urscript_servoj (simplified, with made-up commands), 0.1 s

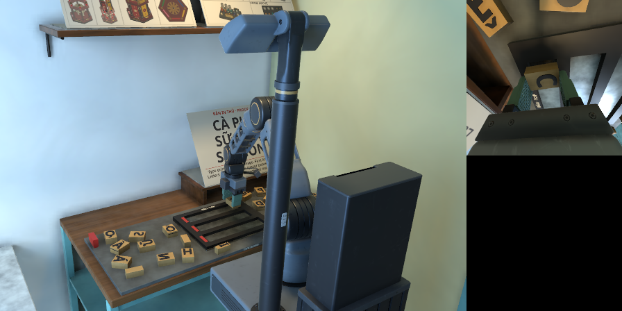R joints 11 35 102 1 39 74, 529 -88 61, 7 0 -100, -99 -7 -7, 49. Torso joints 489. Base. Camera -711 695 790, 79 -50 -35, -52 -85 4
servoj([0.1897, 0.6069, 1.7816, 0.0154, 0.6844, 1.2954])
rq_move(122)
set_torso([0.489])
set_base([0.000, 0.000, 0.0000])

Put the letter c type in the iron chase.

servoj([0.1914, 0.6126, 1.7796, 0.0248, 0.6812, 1.2911])
rq_move(146)
set_base([0.000, 0.000, -0.0001])
